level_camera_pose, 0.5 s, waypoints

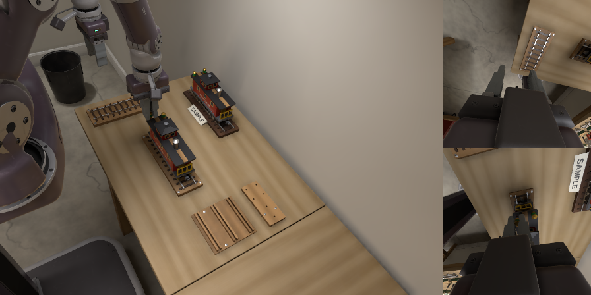R -132 635 674, 0 100 -1, 85 1 53, 11. L -307 593 853, 1 100 0, 61 0 -79, 51. Base. Camera 1563, 7 75 66, 100 -10 0
R467659419500600499585501553011 L423648463501600500561500421051 B500500500

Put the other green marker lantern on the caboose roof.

R467660419500600499585501553000
